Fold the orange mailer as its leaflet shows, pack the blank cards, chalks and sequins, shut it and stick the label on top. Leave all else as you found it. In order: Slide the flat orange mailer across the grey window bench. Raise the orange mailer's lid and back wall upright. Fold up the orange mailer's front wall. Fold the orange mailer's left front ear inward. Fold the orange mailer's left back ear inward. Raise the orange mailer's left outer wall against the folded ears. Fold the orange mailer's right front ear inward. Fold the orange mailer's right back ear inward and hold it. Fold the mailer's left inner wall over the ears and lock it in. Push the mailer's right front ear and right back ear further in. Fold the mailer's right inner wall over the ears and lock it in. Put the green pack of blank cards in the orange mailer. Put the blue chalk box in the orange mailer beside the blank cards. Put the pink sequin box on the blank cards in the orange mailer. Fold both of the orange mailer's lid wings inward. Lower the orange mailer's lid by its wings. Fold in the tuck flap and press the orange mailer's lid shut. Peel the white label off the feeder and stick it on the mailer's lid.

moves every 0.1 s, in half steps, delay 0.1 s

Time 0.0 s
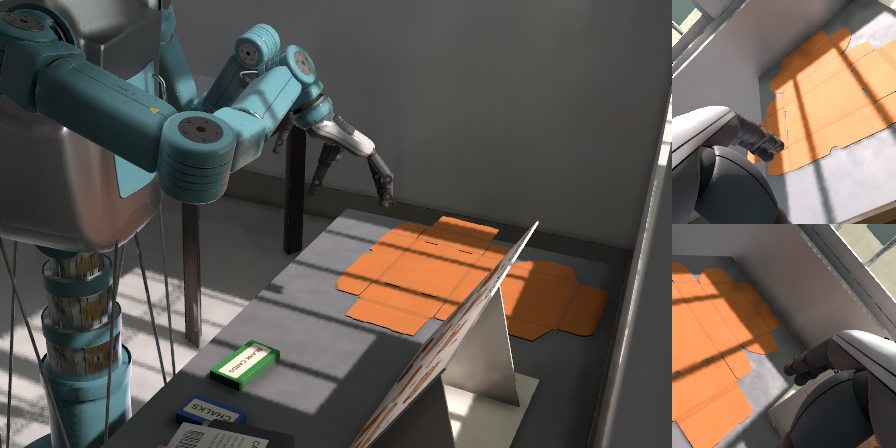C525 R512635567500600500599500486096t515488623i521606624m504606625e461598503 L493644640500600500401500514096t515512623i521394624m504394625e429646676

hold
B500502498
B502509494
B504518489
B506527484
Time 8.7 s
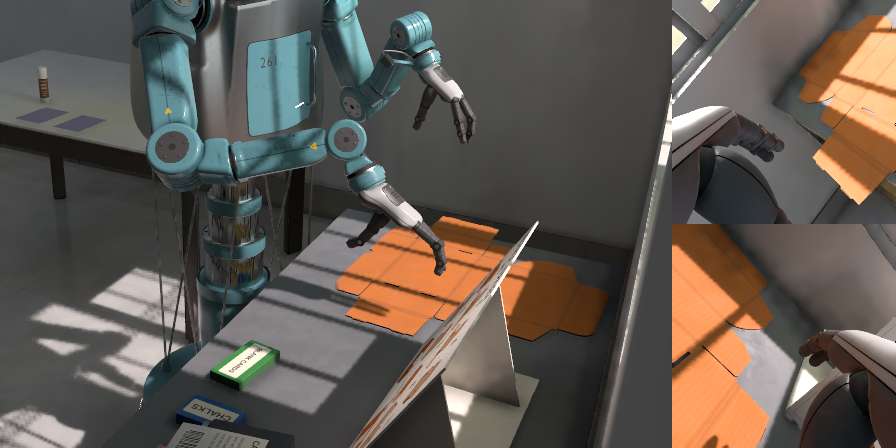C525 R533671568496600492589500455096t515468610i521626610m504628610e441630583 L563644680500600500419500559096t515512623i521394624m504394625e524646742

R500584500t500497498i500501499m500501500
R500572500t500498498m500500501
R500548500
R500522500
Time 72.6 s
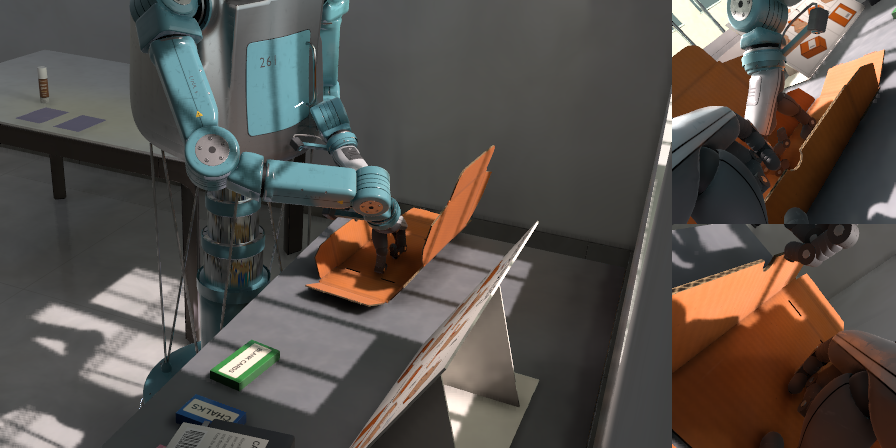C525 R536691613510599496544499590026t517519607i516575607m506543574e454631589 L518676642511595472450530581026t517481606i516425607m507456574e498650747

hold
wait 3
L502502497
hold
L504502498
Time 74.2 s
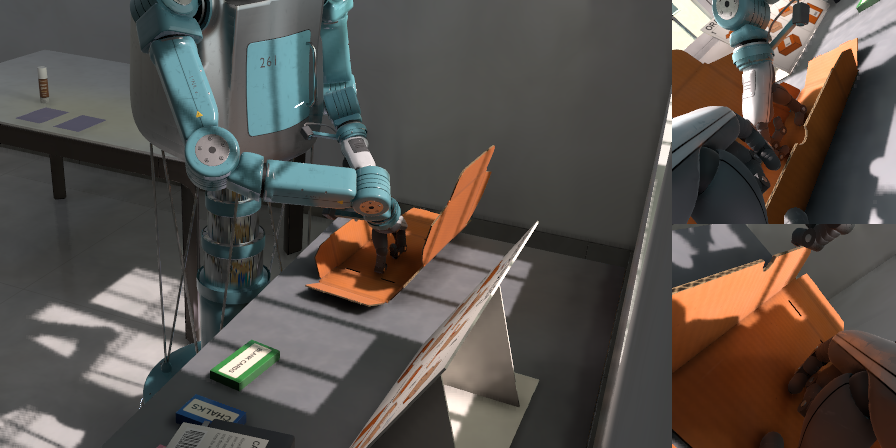C525 R536691613510599496544499590026t517519607i516576607m506543574e454631589 L522675652510598485467518593026t517481606i516425607m507456574e515646754

L523492554524530498500
L524492557525528497500
L522492556525528497500
L522492556525530497500
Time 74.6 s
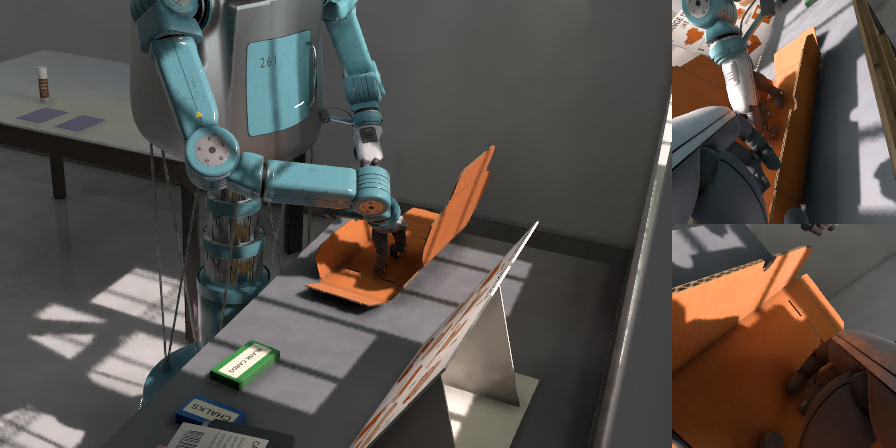C525 R536691613510599496544499590026t517519607i516576607m506543574e454631589 L527673665511599500488501599026t517481606i516425607m507456574e529639760

L523492554525530497500
L523494554525528497500
L524508550522524499500
L526532542516518500500
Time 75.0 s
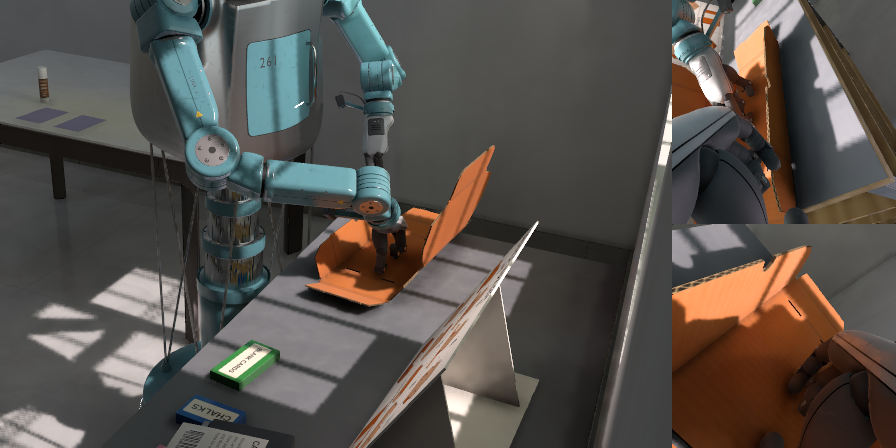C525 R536691613510599496544499590026t517519607i516576607m506543574e454631589 L531672677515598514508484598026t517481606i516425607m507456574e538631764

L533548527509510501500
L540552511
L550540491
L561522474
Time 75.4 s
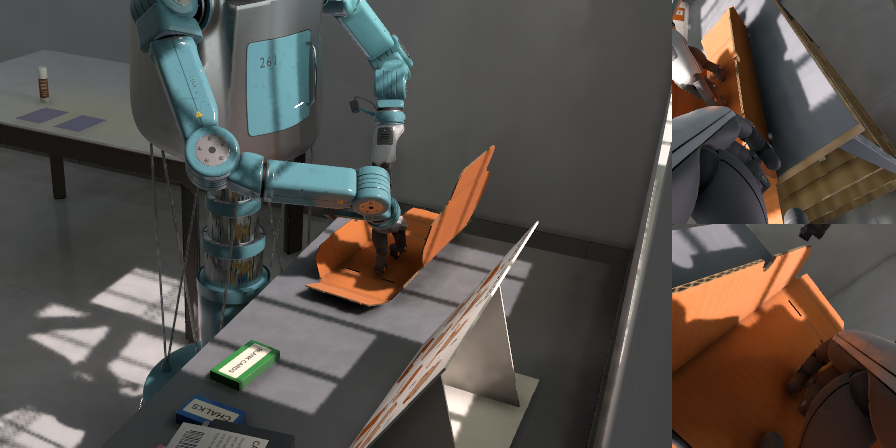C525 R536691613510599496544499590026t517519607i516576607m506543574e454631589 L538681682516597519515479597026t517481606i516425607m507456574e540628766

L559508456496500500500
L550506441490502501500
L532510433482502503500
L515514432472504504500
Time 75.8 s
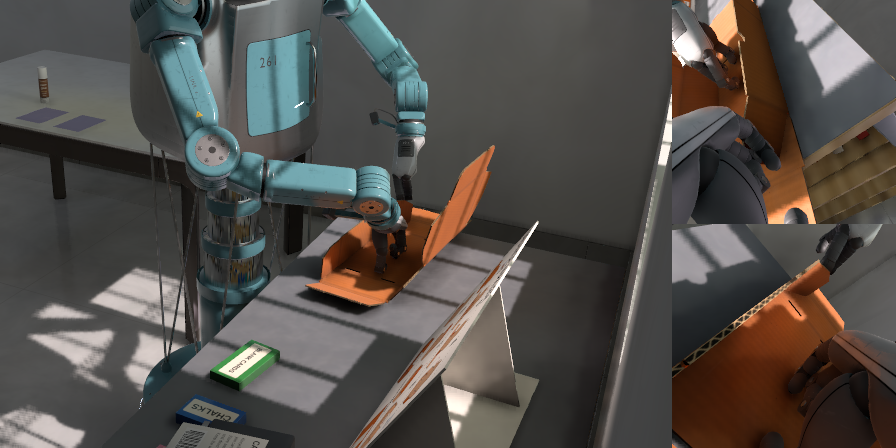C525 R536691613510599496544499590026t517519607i516576607m506543574e454631589 L549683672516598514516483597025t517481606i516425607m507456574e543630758

L498516438466504505500
L484516446466504505500i500499501
L475514457471504506500
L471514466474504505500
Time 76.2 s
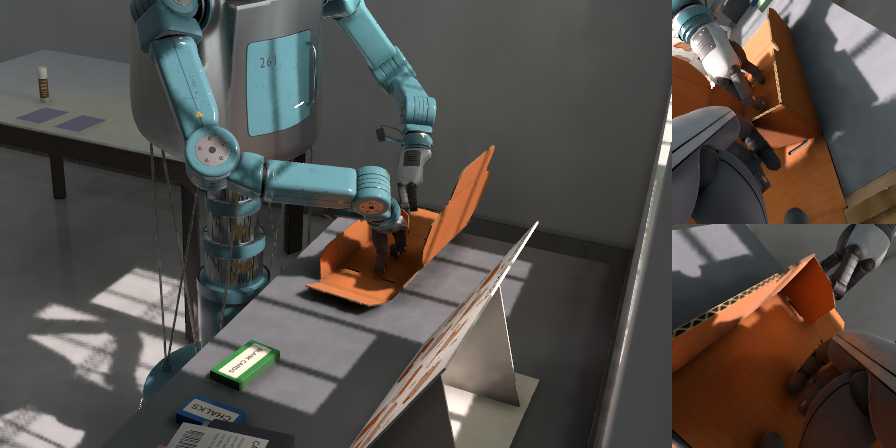C525 R536691613510599496544499590026t517519607i516576607m506543574e454631589 L547686659512599491519506598026t517481606i516425608m507456574e539634757

L476512478479502504500i500499500
L487506490
hold
hold
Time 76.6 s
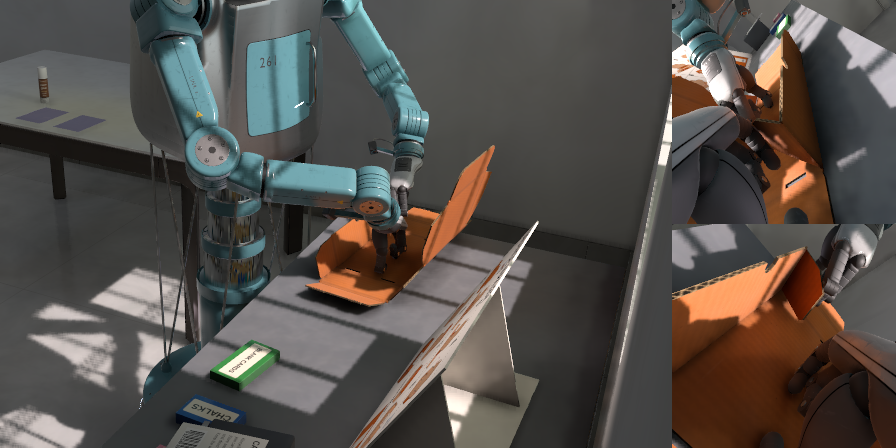C525 R536691613510599496544499590026t517519607i516576607m506543574e454631589 L543687655510597480520518596026t517481606i516424608m507456574e537635758

Li500500499
hold
Li500501499
hold
hold
Li500500501
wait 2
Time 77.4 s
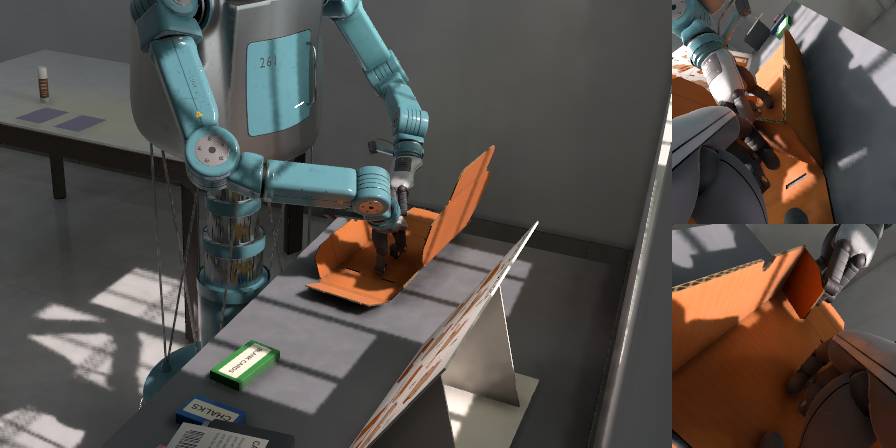C525 R536691613510599496544499590026t517519607i516576607m506543574e454631589 L543687655510597480520518596026t517481606i516425608m507456574e537635758

hold
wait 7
L510500506507500500500i500501499
Ri499510506 L525494517518498497500
L533488530526496495500
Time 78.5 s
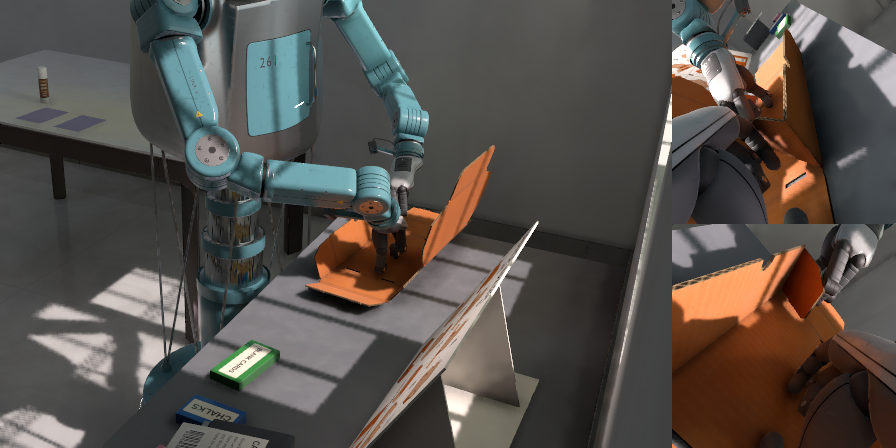C525 R536691613510599496544499590026t517519607i516576607m506543574e454631589 L544687656510598483520515597026t517481606i516425607m507456574e538634757

L532486540532496494500
L523488547534496495500i500499500
L511488551531496495500
L503490542525496497500
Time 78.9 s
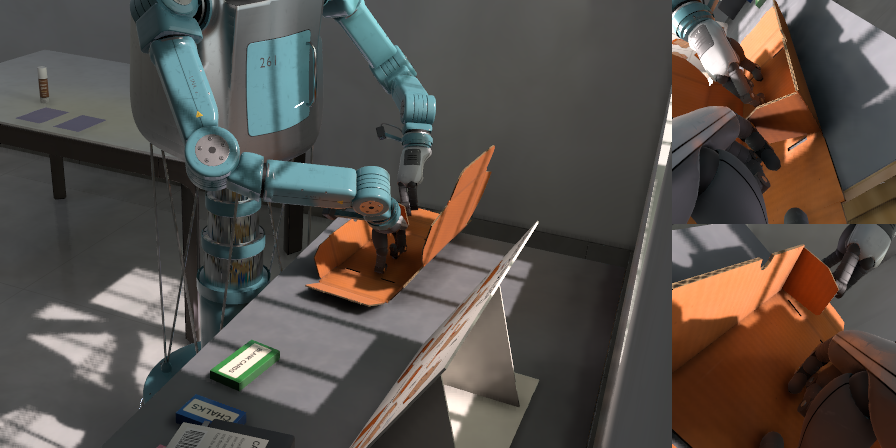C525 R536691613510599496544499590026t517519607i516576607m506543574e454631589 L550684666514599505517493598026t517481606i516425607m507456574e543631758

L501496522i500500501
hold
Ri498510506
hold
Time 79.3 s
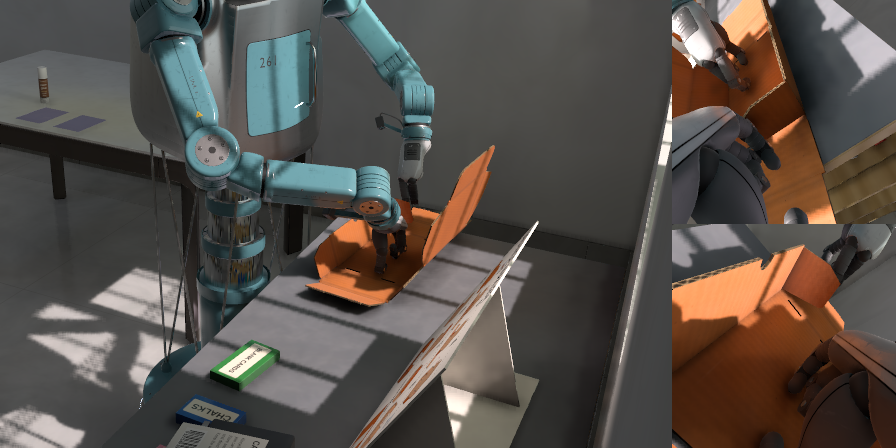C525 R536691613510599496544499590026t517519607i516576607m506543574e454631589 L550683670516598513515484598026t517481606i516425608m507456574e543630758

L509500501
L542492507503500499500
L581482514508500498500
L599480514508500498500
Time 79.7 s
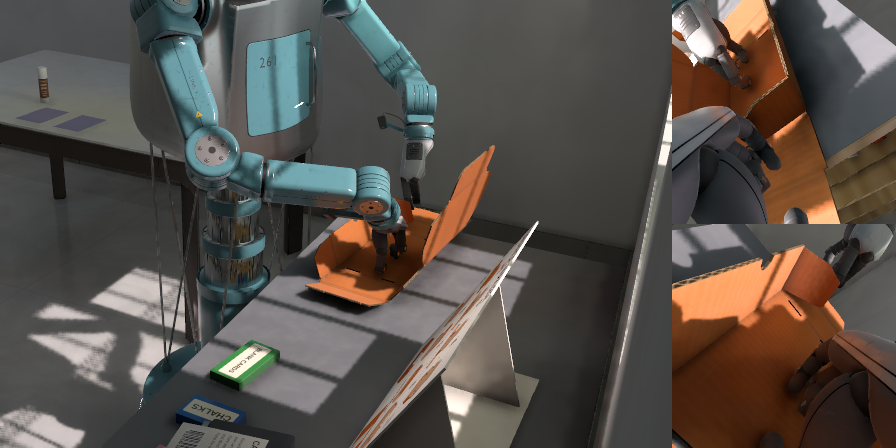C525 R536691613510599496544499590026t517519607i516576607m506543574e454631589 L555681671516598515515483597026t517481606i516425608m507456574e547628758

L599484506507498500500
L595494490
L588502474
L584508467
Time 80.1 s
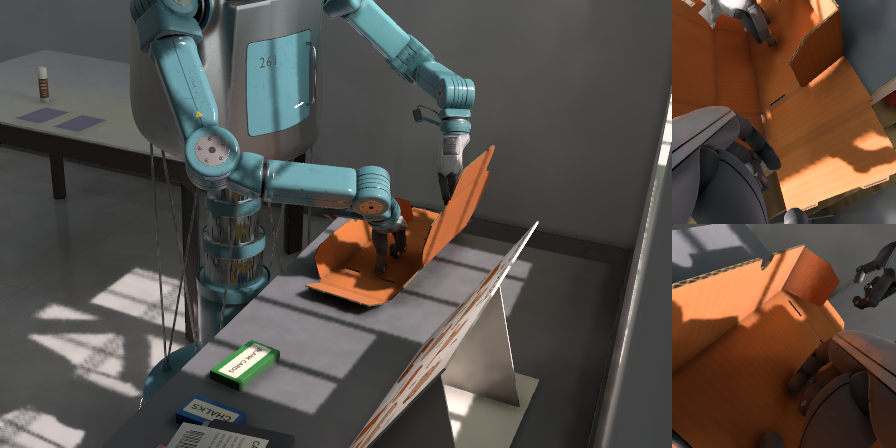C525 R536691613510599496544499590026t517519607i516576607m506543574e454631589 L575679671516597519514479597026t517481606i516425608m507456574e553624751

L580510464
L571510461
L555510456
L522510452
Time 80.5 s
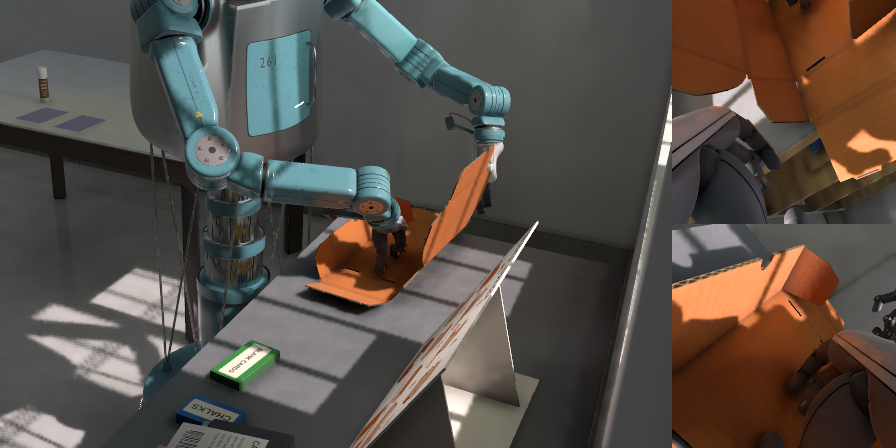C525 R536691613510599496544499590026t517519607i516576607m506543574e454631589 L590680664516597519515479597026t517481606i516425608m507456574e556624738

L491510453
L464508474
L449506499
L439504519
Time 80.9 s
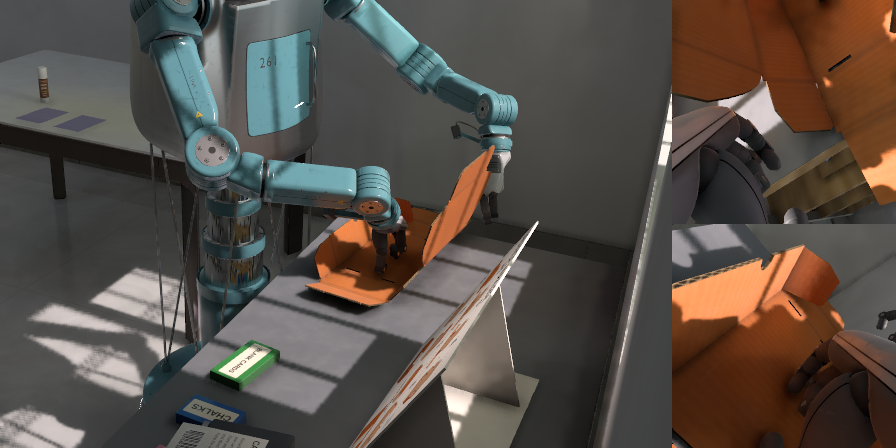C525 R536691613510599496544499590026t517519607i516576607m506543574e454631589 L587682657516597519514479597026t517481606i516425608m507456574e555626736

L439502526
L436504529
L431508526499502502500
L429512509493504503500
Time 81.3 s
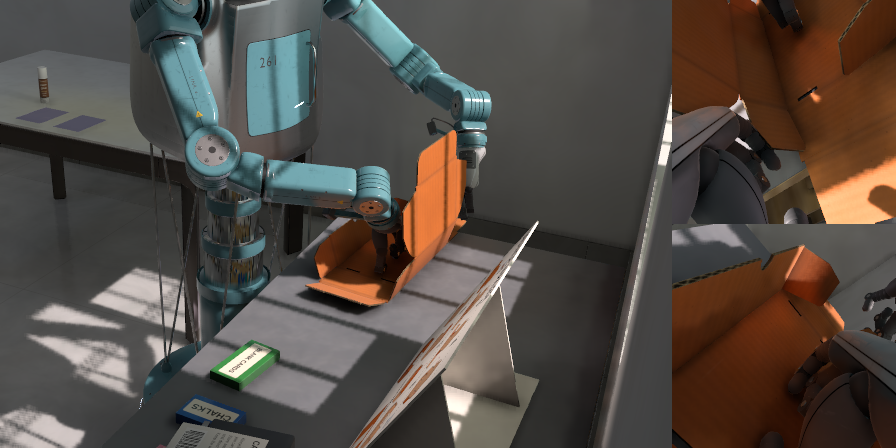C525 R536691613510599496544499590026t517519607i516576607m506543574e454631589 L574681662517597518514480597026t517481606i516425608m507456574e551628746

L431514491484504504500
L442514472475504506500i500500499
L455516463469504505500
L470516456469504505500
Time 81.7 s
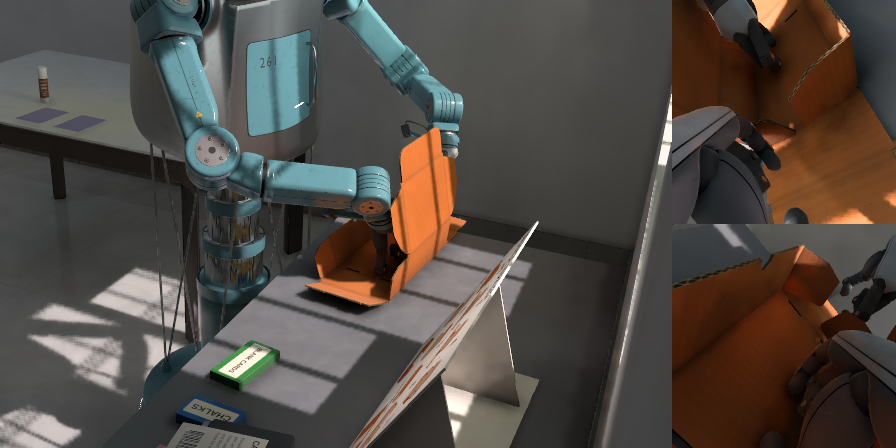C525 R536691613510599496544499590026t517519607i516576607m506543574e454631589 L561684659514599504517494598025t517481606i516425607m507456574e545632750

L483514455471504506500
L495512455474504505500
L501512461479504504500
L503508476487502502500i500499501
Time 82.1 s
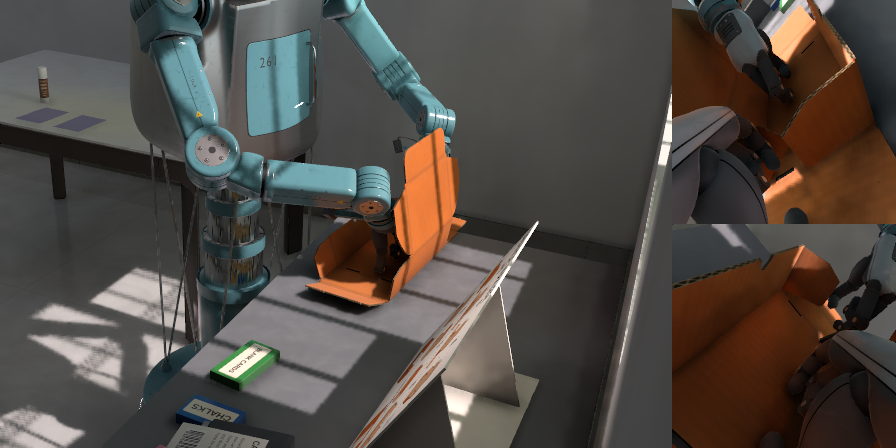C525 R536691613510599496544499590026t517519607i516576607m506543574e454631589 L557686649511598484519514597026t517481606i516425607m507456574e542635749

hold
hold
hold
hold
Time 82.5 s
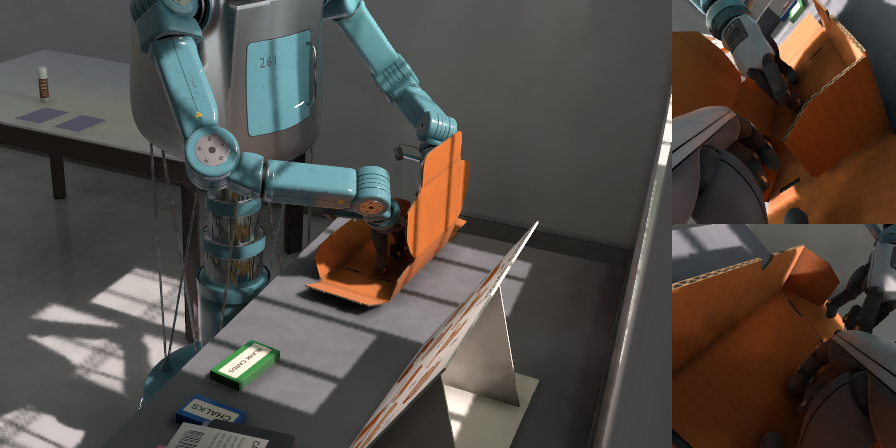C525 R536691613510599496544499590026t517519607i516576607m506543574e454631589 L557687647510597480520518596026t517481606i516424608m507456574e542635748

hold
hold
hold
Li500501500
hold
hold
hold
Ri499509505
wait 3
Li499500499
hold
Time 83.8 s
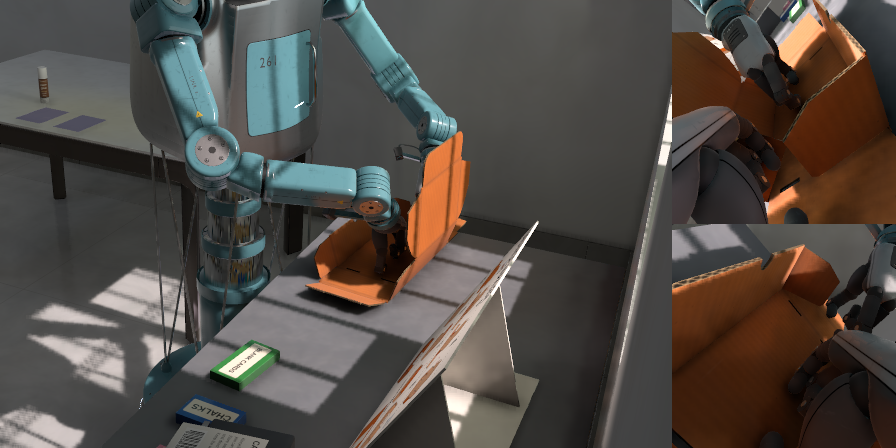C525 R536691613510599496544499590026t517519607i516576607m506543574e454631589 L557687647510597480520518596026t517481606i516425608m507456574e542635748

Rt500499500i499509506
Rt499499500 L502502501502500501500
L502498520513498498500
L504492540524498496500
L512488549531496495500i499499500
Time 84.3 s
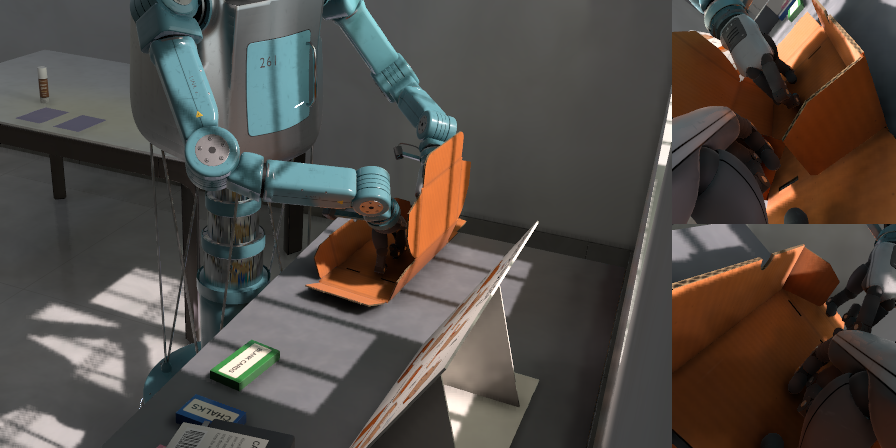C525 R536691613510599496544499590027t516518607i516576607m506543574e454631589 L557686650511598485519512597026t517481606i516425607m507456574e543634750

L523488547533496496500
Rt501500500 L533488539533496496500
L537488532529496494500i500500501
L528492519519496495500
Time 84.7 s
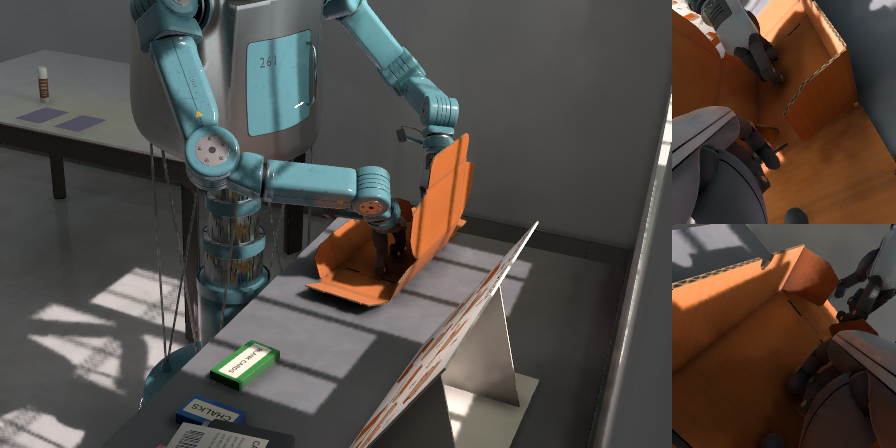C525 R536691613510599496544499590027t516518607i516576607m506543574e454631589 L562684660515599507517490598026t517481606i516424607m507456574e548630749

Li500501500
Ri498509506 L503502499502500501500
hold
hold
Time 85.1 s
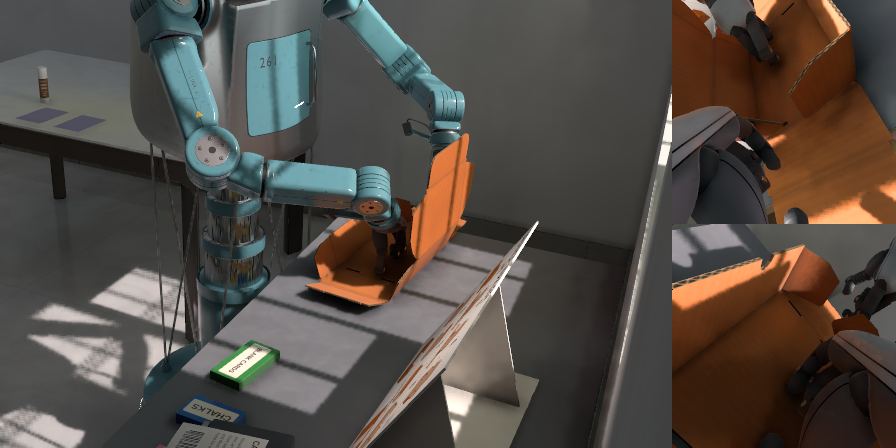C525 R536691613510599496544499590027t516518607i516576607m506543574e454631589 L564683662516598513515484598026t517481606i516425607m507456574e549630749

hold
L504500505494490510500
L507500511488478521500
L510500518485472524500
L510498518485472524500
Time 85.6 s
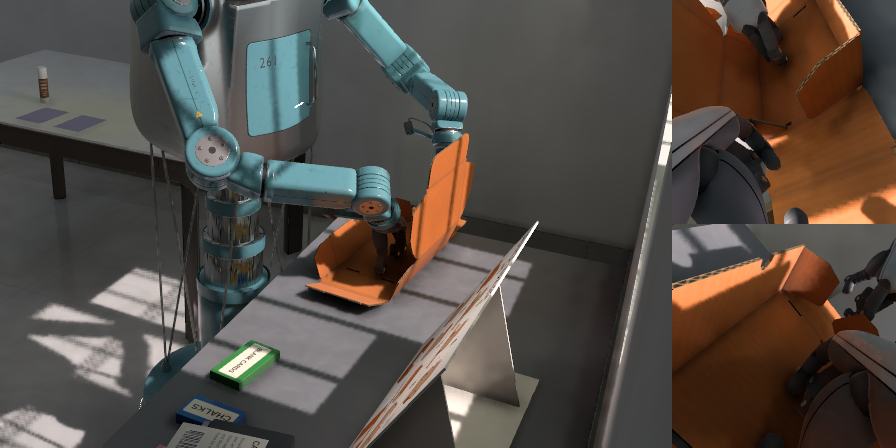C525 R536691613510599496544499590026t516518606i516575607m506543574e454631589 L565683664506599509507491599026t517481606i516425607m507456574e547629753

L508500517484474523500
L510500515484474523500
L510500515484472523500
L510500518485472524500
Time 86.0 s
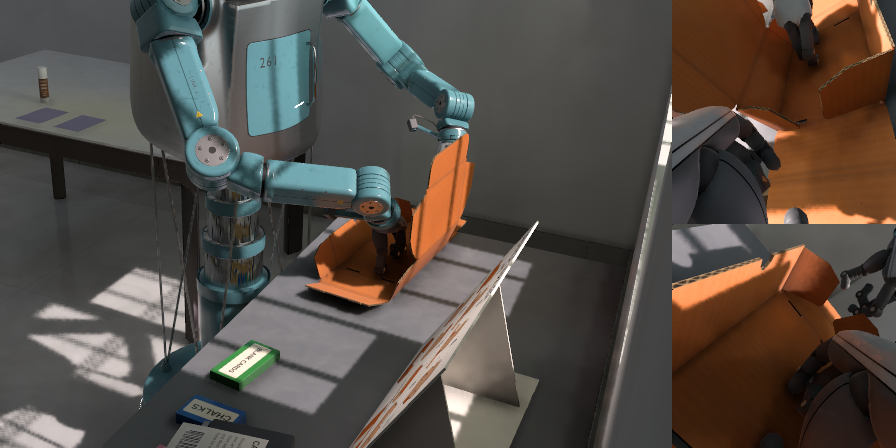C525 R536691613510599496544499590026t517518606i516575607m506543574e454631589 L566682667489599497488502599026t517481606i516425607m507456574e544629759

L508502517484474526500
L508502517483474525500
L508502517484474523500
L507502519485472524500
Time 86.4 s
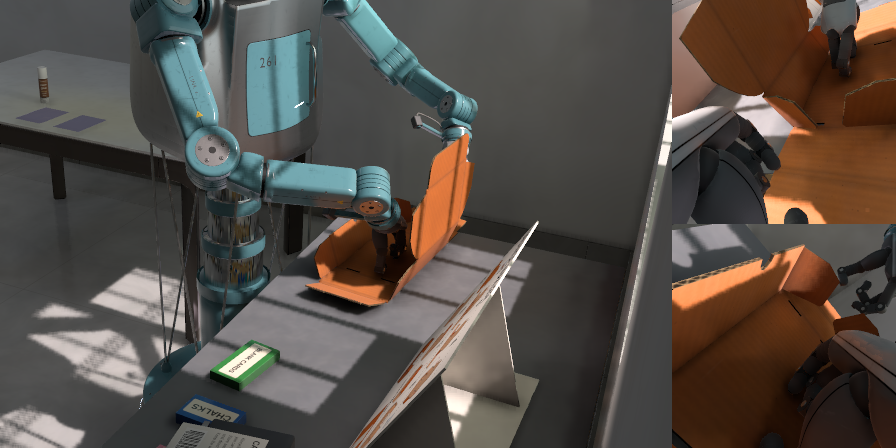C525 R536691613510599496544499590026t517518606i516575607m506543574e454631589 L566682670474595482468509594026t517481606i516425607m507456574e540629765

L507502516485472524500
L507502516484474523500
L506502518484474523500
L506502518485472524500
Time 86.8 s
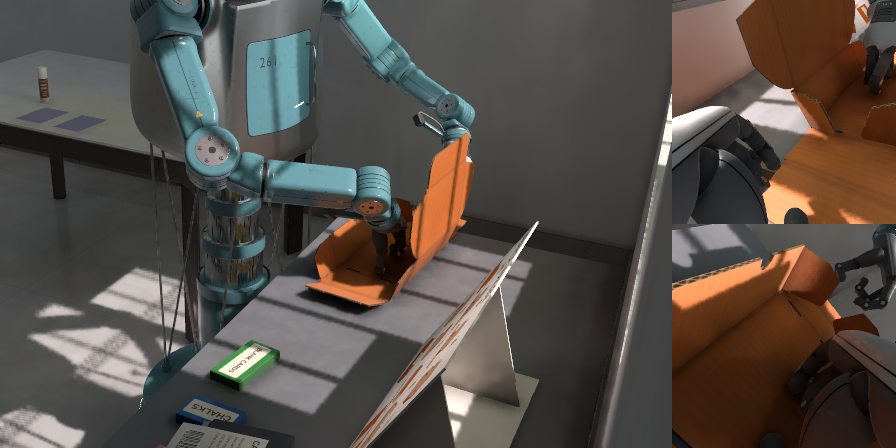C525 R536691613510599496544499590026t517518606i516575607m506543574e454631589 L567681673463586466449512585026t517481606i516425607m507456574e535629770

L506502518485472524500
L507502516484474523500
L507502516484474523500
L504504516485474524500
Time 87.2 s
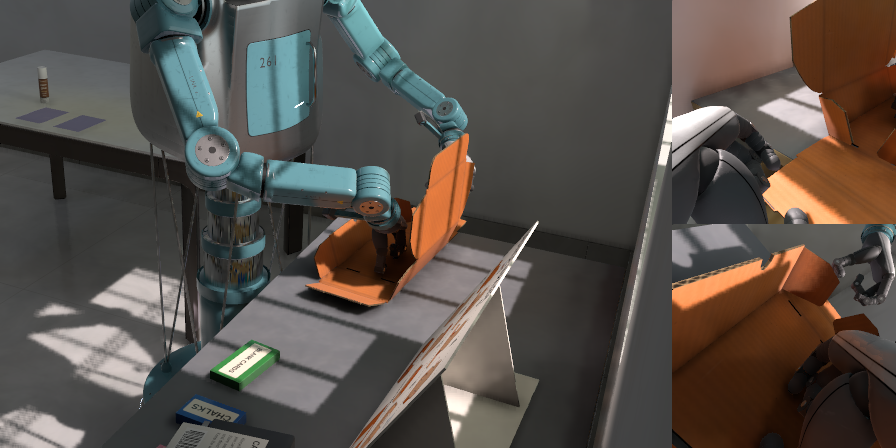C525 R536691613510599496544499590026t517518606i516575607m506543574e454631589 L568681676458575449431511572026t517481606i516425607m507456574e529630773

L504506516485472524500
Ri498510506 L503506514484472523500
Rt499501500 L503508511483474525500
L503514511484476523500
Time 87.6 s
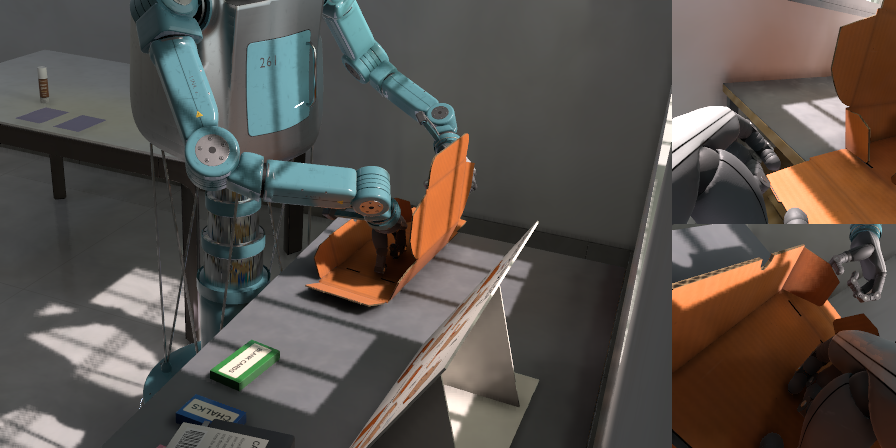C525 R536691613510599496544499590026t516518606i516575607m506543574e454631589 L569681679458561433417505556026t517481606i516425607m507456574e522633775

L504536509488484516500
L502560504489492510500
Rt501500500 L501574498491498506500
L496572491492500505500
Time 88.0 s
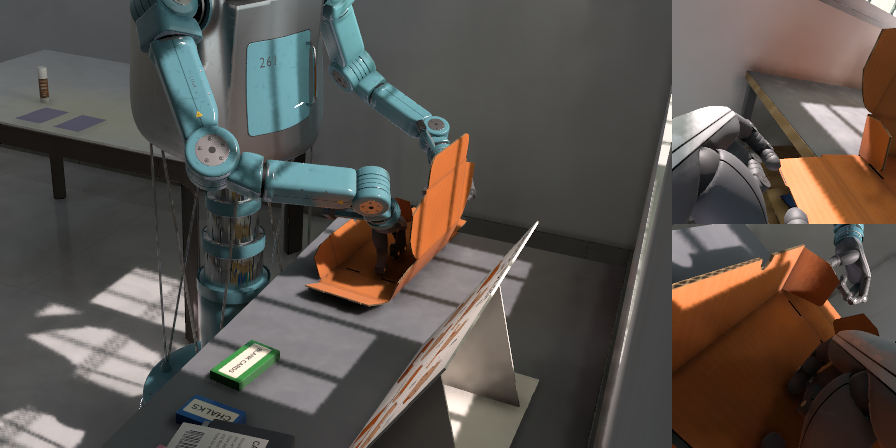C525 R536691613510599496544499590026t516519606i516575607m506543574e454631589 L569689680459549423412500547026t517481606i516425607m507456574e515640767

L488548477
L481518463
L480492460
L484476465
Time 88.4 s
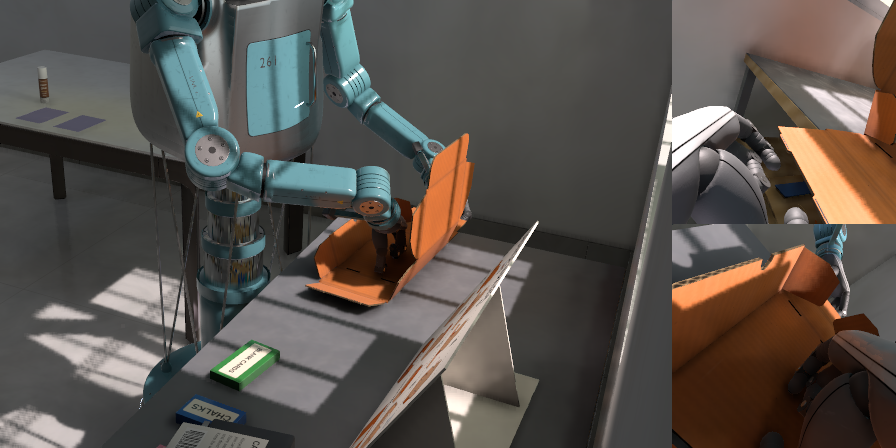C525 R536691613510599496544499590026t517519606i516576607m506543574e454631589 L566697675458547422412500548026t517481606i516425607m507456574e513644761

L490460478503500499500
L495446485
L493440484497500501500
L488442477493500503500
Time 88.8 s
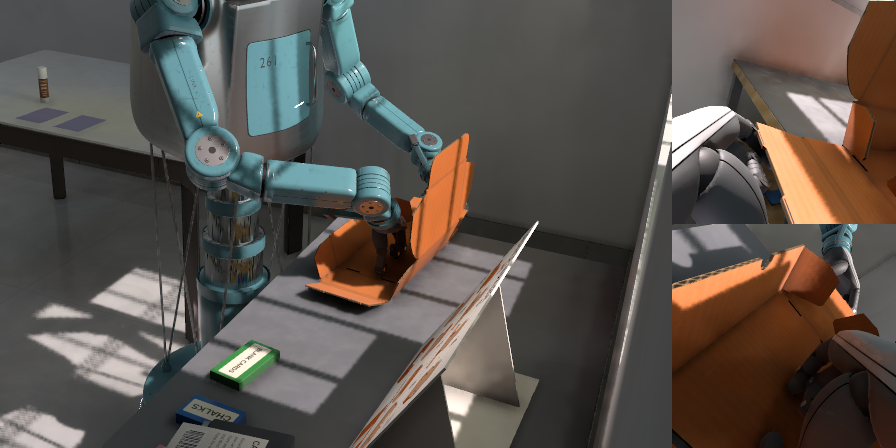C525 R536691613510599496544499590026t517519606i516576607m506543574e454631589 L563687671458548423412500547026t517481606i516425607m507456574e515640767

L480456460493500503500
L473474444e516500493
L472496438497500501500e514508481
L471510440t501500501e508514472
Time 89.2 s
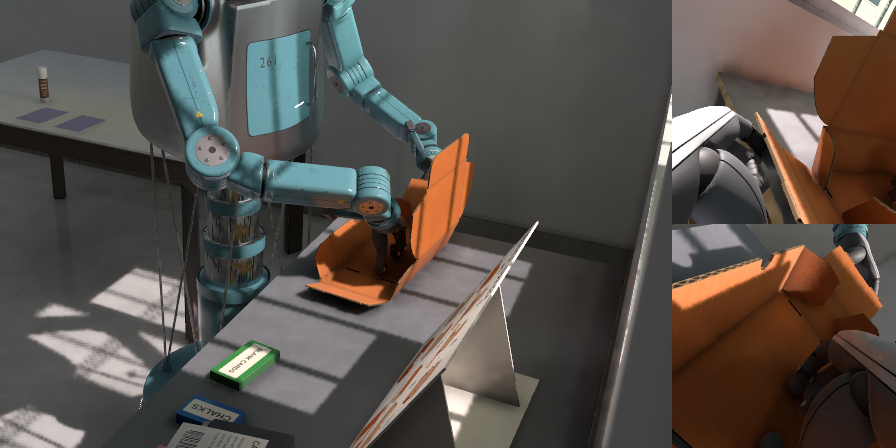C525 R536691613510599496544499590026t517519606i516576607m506543574e454631589 L559679662458545421412501547026t516481606i516425607m507456574e518640766

L472508443499500502500e504514470
L474500447
L476496450
L479494457
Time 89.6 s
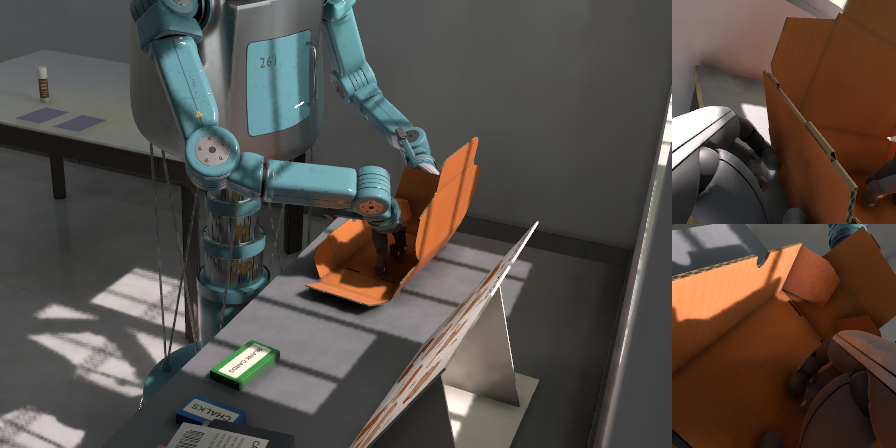C525 R536691613510599496544499590026t517519606i516576607m506543574e454631589 L553680651457543421412500548025t516481606i516425607m507456574e518643760

L480498460t500501501
L484502465
L488502477
hold
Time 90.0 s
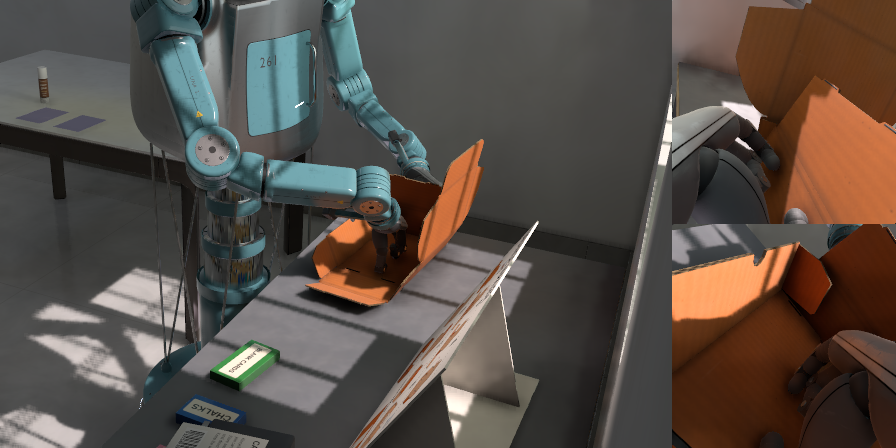C525 R536691613510599496544499590026t517519606i516575607m506543574e454631589 L549679644458544421412500547026t516482607i516425607m507456574e515645756

Li500499501
Lt501501500
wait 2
Lt501500500
Li500499502
hold
